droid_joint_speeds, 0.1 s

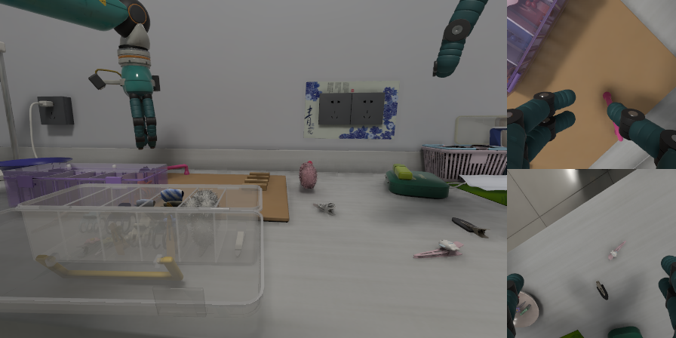R joints 137 52 -71 105 112 -98 -4, 438 -33 942, 0 0 -100, 0 100 0, 126, tips 0 -75 146, 12 74 147, -12 74 147. L joints 135 113 -102 93 -79 86 70, 467 546 855, 6 3 -100, 44 90 5, 30, tips 0 24 145, 12 -23 147, -12 -23 147. Torso joints 305. Base. Head 34 10. Camera 163 53 884, 81 56 -17, 56 -83 0

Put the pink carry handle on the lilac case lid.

[-0.01, 0.01, 0.00, 0.01, 0.00, 0.01, 0.00, 0.00, 0.000, 0.000, 0.000, 0.000, 0.000, 0.000, 0.000, 0.000, 0.000, 0.44, -0.99, -1.20, -1.42, 0.67, -0.29, 0.37, 0.81, 0.000, -0.049, -0.009, 0.000, 0.045, -0.009, 0.000, 0.045, -0.009, 0.002, 0.000, 0.000, 0.00, 0.00, 0.00]
